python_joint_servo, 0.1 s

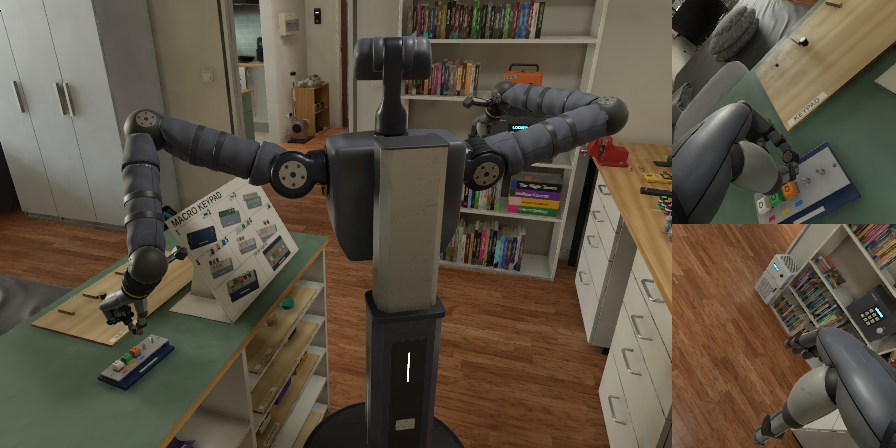R joints 10 107 1 118 92 -59 32, 460 -401 290, 0 0 -100, 100 0 0, 96, tips 15 -12 123, 21 106 124, 4 106 125, -13 107 122, -28 104 102. L joints -20 114 -120 117 111 76 33, -52 601 75, 1 1 -100, -57 -82 -2, 5, tips 15 -33 124, 16 -60 125, 7 -45 63, -10 -42 56, -22 -41 51. Torso joints 667. Base. Camera -983 264 714, 90 -12 -41, -14 -99 -2
right.servo_j([0.183, 1.870, 0.013, 2.064, 1.601, -1.038, 0.557])
right.gripper.move(0.096)
right.move_thumb(0.015, -0.012, 0.123)
right.move_index(0.021, 0.106, 0.124)
right.move_middle(0.004, 0.106, 0.125)
right.move_ring(-0.013, 0.107, 0.122)
right.move_little(-0.028, 0.104, 0.102)
left.servo_j([-0.342, 1.983, -2.091, 2.037, 1.944, 1.331, 0.579])
left.gripper.move(0.005)
left.move_thumb(0.015, -0.033, 0.124)
left.move_index(0.016, -0.060, 0.125)
left.move_middle(0.007, -0.045, 0.063)
left.move_ring(-0.010, -0.042, 0.056)
left.move_little(-0.022, -0.041, 0.051)
torso.move(0.667)
base.move(0.000, 0.000, 0.000)

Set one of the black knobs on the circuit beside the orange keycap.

right.servo_j([0.180, 1.870, 0.015, 2.064, 1.601, -1.038, 0.558])
left.servo_j([-0.332, 1.936, -2.127, 2.054, 1.986, 1.358, 0.570])
left.gripper.move(0.000)
left.move_thumb(0.016, -0.041, 0.122)
left.move_index(0.017, -0.051, 0.123)
left.move_ring(-0.010, -0.043, 0.056)
left.move_little(-0.021, -0.041, 0.051)
